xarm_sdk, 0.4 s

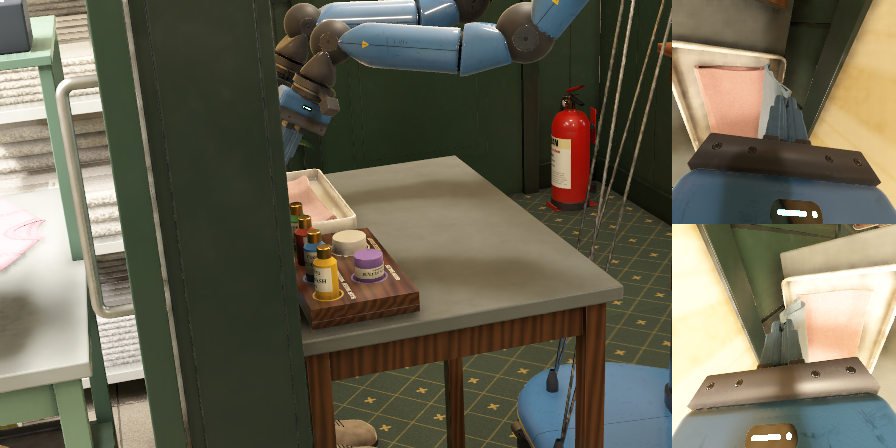R 743 -131 133, 49 7 -87, -86 -12 -50, 4. L 714 85 134, 50 7 -87, 86 12 50, 4. Base. Camera 764 1792 649, -8 -93 -35, -99 11 -7
right.set_servo_cartesian([742.8, -131.2, 133.4, -150.3, 0.1, -81.9])
right.set_gripper_position(39)
left.set_servo_cartesian([713.7, 85.0, 134.3, 149.9, 0.1, 97.9])
left.set_gripper_position(39)
base.move(0.0, 0.0, 0.0)

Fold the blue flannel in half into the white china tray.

right.set_servo_cartesian([690.7, -138.6, 80.0, -150.0, 0.0, -81.9])
right.set_gripper_position(0)
left.set_servo_cartesian([661.7, 77.2, 81.3, 149.6, 0.1, 97.9])
left.set_gripper_position(0)
base.move(-0.1, 0.0, 0.0)
